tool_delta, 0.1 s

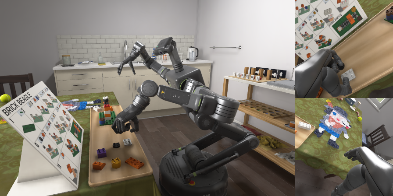R -162 197 1428, 0 100 0, -99 0 -13, 96, tips 15 -12 123, 21 106 124, 4 106 125, -13 107 122, -28 104 102. L -96 360 720, 0 100 1, 97 0 26, 20, tips 17 -22 107, 17 -72 108, 7 -43 74, -10 -40 66, -21 -39 59. Base. Camera 403, 0 27 96, 100 2 0

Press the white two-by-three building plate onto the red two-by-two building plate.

R500501501 L495501524500500500500t500500501i500500500m500500500r500500500l500500500
